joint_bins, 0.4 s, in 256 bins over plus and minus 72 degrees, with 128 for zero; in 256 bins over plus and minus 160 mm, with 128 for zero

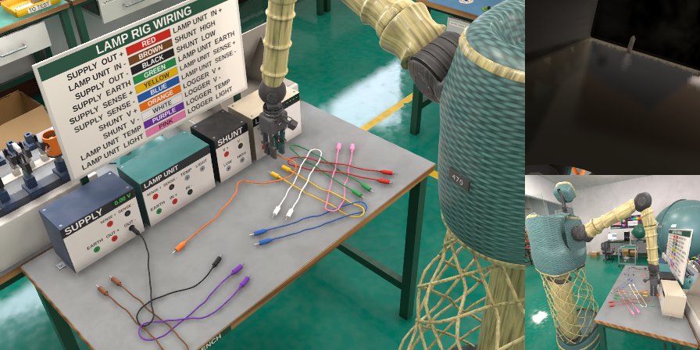R joints 157 62 -59 107 -52 -7 48, 242 -830 834, 1 -6 -100, -96 -29 0, 24. Torso joints 805. Base. Camera 936 714 2064, -30 -73 -62, -89 44 -8

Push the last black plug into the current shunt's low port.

128 127 128 129 130 128 126 54 128 128 128 128
